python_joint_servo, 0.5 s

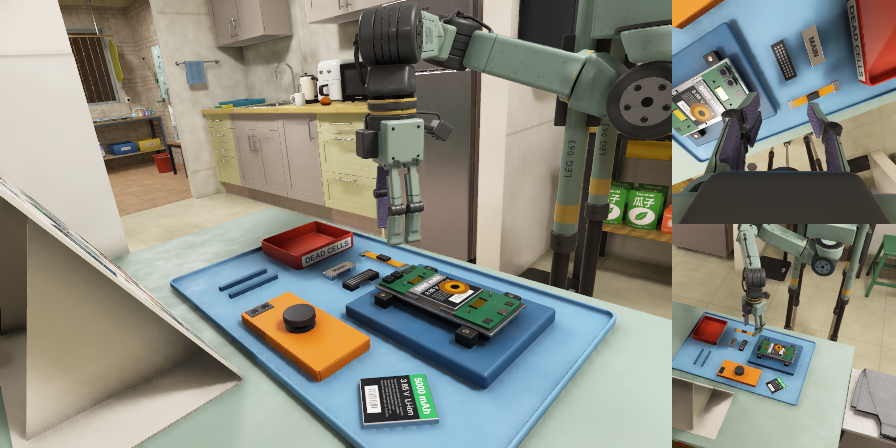R joints 94 108 -83 117 108 -86 53, 591 -232 87, 3 -2 -100, -49 -87 0, 60. Torso joints 599. Base. Camera 1028 107 290, -65 -68 -34, -70 71 -9
arm.servo_j([1.634, 1.891, -1.451, 2.036, 1.878, -1.508, 0.929])
arm.gripper.move(0.060)
torso.move(0.599)
base.move(0.000, 0.000, 0.000)

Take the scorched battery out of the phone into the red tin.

arm.servo_j([1.438, 1.918, -1.434, 2.046, 1.850, -1.553, 1.806])
arm.gripper.move(0.066)
